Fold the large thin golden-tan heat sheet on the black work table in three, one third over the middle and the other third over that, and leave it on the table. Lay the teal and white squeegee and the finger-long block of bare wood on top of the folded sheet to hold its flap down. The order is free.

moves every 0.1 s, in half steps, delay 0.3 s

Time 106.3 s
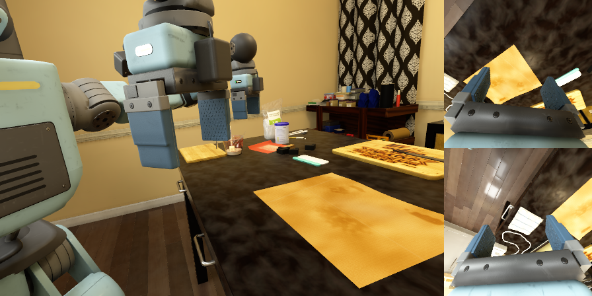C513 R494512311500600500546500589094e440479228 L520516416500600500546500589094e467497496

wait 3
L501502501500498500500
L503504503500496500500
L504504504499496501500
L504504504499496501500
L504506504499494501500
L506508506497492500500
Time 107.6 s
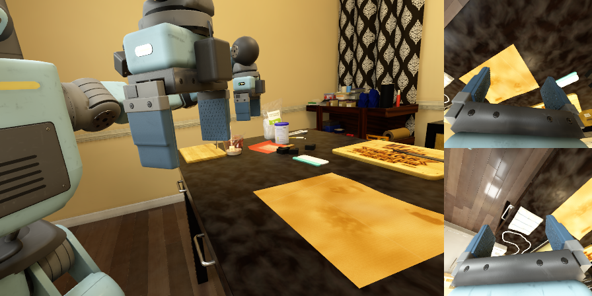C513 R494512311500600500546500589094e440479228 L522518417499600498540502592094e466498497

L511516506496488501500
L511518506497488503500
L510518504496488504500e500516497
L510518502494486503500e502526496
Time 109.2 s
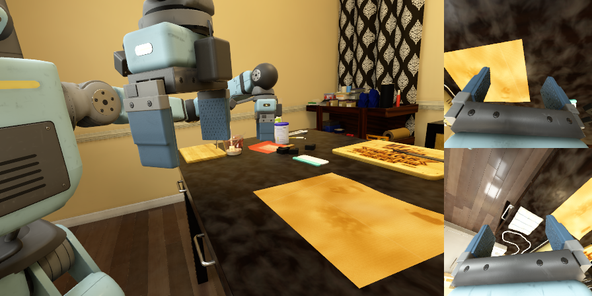C513 R494512311500600500546500589094e440479228 L532536415491598484504517599094e468514494

L518522469498492504500e524510482
L516520468500492503500e526506481
L518516466500492503500e526506481
L516514465500492503500e526502481
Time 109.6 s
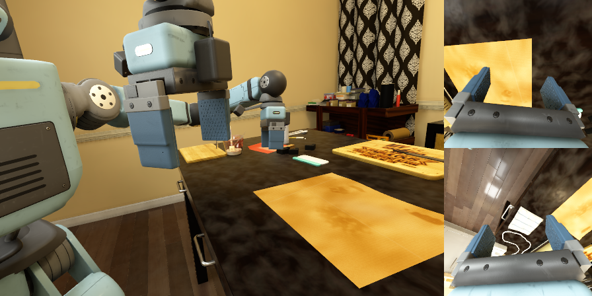C513 R494512311500600500546500589094e440479228 L536541409489597481496519598094e473518490

L515514464501494501500e527498479
L516512465501494501500e529500475
L518510466503494500500e529498475
L516508465503494500500e527488479
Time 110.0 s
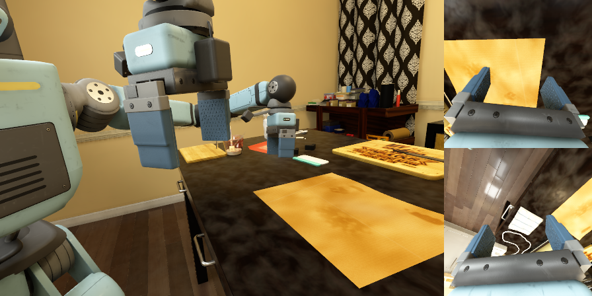C513 R494512311500600500546500589094e440479228 L539545402487597481490518598094e479519485

L516506468504494499500e527484479
L516504468504494499500e527488477
L516502471504494499500e526486478
L516500474506494497500e525482479
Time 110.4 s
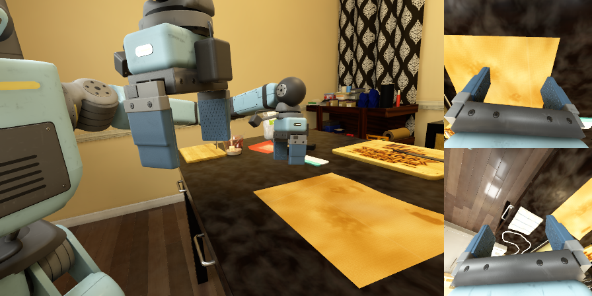C513 R494512311500600500546500589094e440479228 L543547394488598483485516598094e486518480

L516500476506496497500e523478481
L515498478506496497500e522476482
L516496482507494496500e522480479
L516496485507494496500e519480482
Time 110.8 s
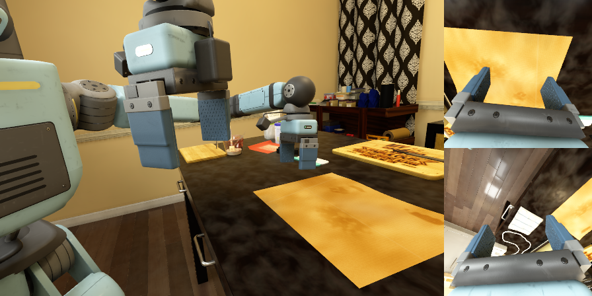C513 R494512311500600500546500589094e440479228 L546547388490599486481512598094e492515475

L514496486507496496500e517476483
L513494488507496496500e514476486
L513492490504496496500e512478489
L513492493504496496500e510478490
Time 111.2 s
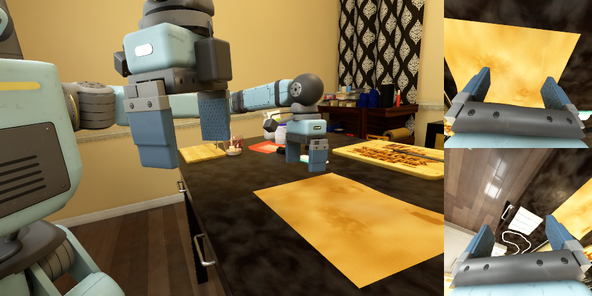C513 R494512311500600500546500589094e440479228 L550547384493599491478507597094e496510471

L511494495504496496500e509478492
L511494495504496496500e510482488
L510494496506496497500e509486489
L509496497506496497500e506482494
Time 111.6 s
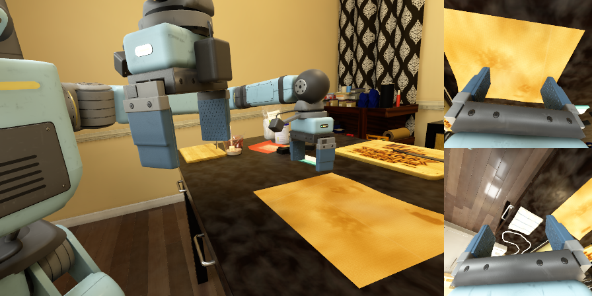C513 R494512311500600500546500589094e440479228 L553545382496600495475504597094e499505468

L508496500503496497500e504484496
L508494500
L504496499501498499500
L501498499
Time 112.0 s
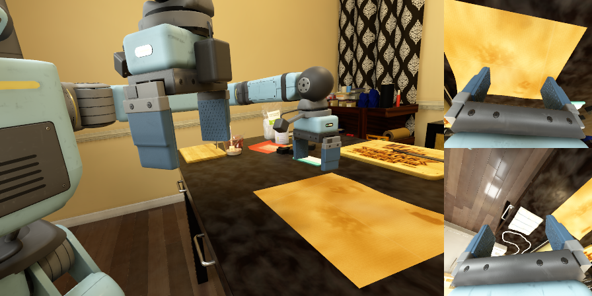C513 R494512311500600500546500589094e440479227 L555544381499600499472501596094e501501466

L501498499501500499500
hold
L500500500
hold
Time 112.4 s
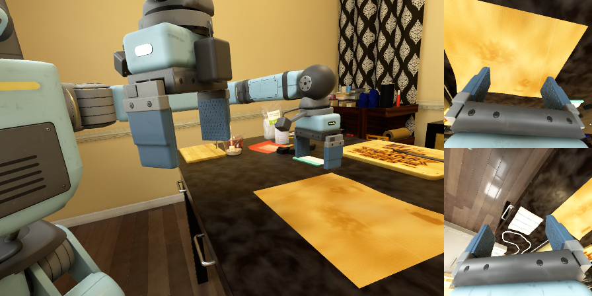C513 R494512311500600500546500589094e440479228 L556543381500600500471500596094e501500465

hold
L512508489
L525518477500500500497
L541530461e528502457
L552538450
L557542443500500500497
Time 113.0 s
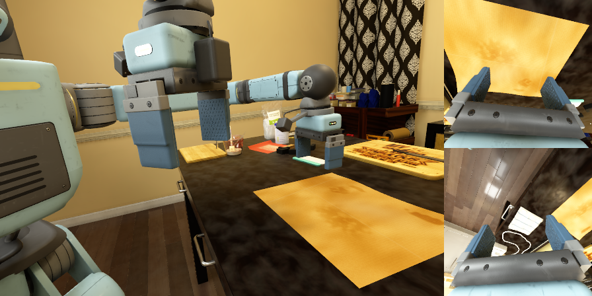C513 R494511311500600500546500589094e440479228 L557544380500600500471500596094e502500464

L555546445
L549544453
L540542464
L532544470
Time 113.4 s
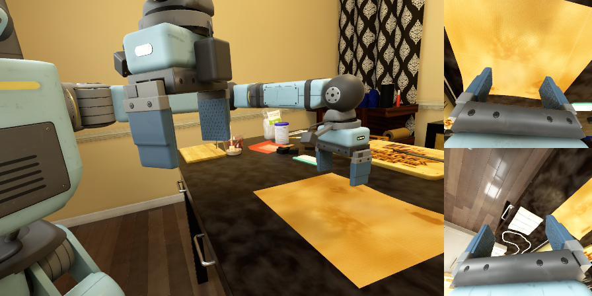C513 R494512311500600500546500589094e440479228 L567552370499600500471500596088e509502451

L527546474
L522540479
L514530486
L507516493
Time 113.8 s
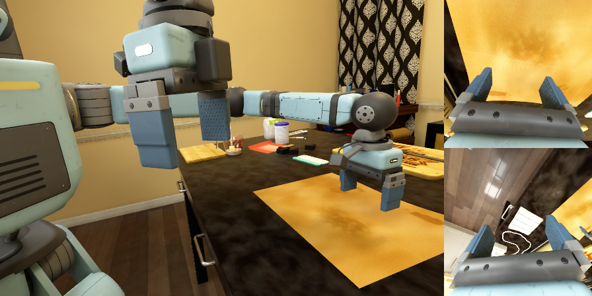C513 R494512311500600500546500589094e440479227 L576561361499600500471500596088e514507439

Le500492500
hold
hold
hold
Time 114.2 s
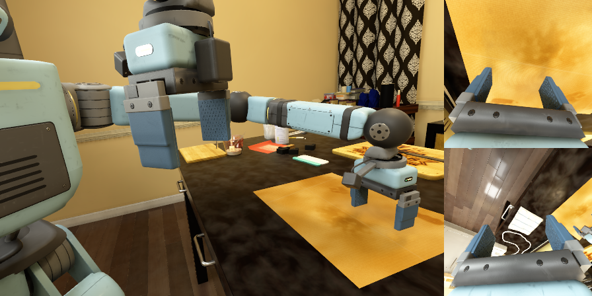C513 R494512311500600500546500589094e440479228 L580568358499600500471500596088e516510434

L501504499
L501510499
L500512500
L500512500
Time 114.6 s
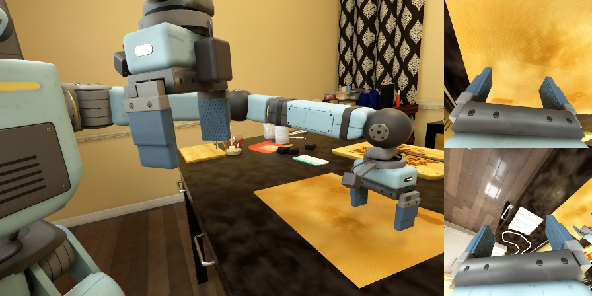C513 R494512311500600500546500589094e440479228 L580568358500600500471500596088e516509434

L500510500
L500510500
L500512500
L500512500
